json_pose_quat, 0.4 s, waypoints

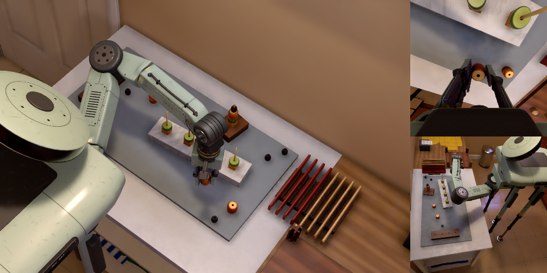R 510 -200 102, 0 0 -100, 44 -90 1, 29. Base. Camera -278 -679 1649, 48 30 -82, 60 -80 6
{"arm": {"position": [0.510, -0.200, 0.102], "rotation": [0.003, 0.974, 0.224, 0.000], "gripper": 0.029}, "base": [0.000, 0.000, 0.000]}

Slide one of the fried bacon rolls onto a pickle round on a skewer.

{"arm": {"position": [0.558, -0.137, 0.164], "rotation": [0.001, 0.975, 0.224, 0.000], "gripper": 0.026}}
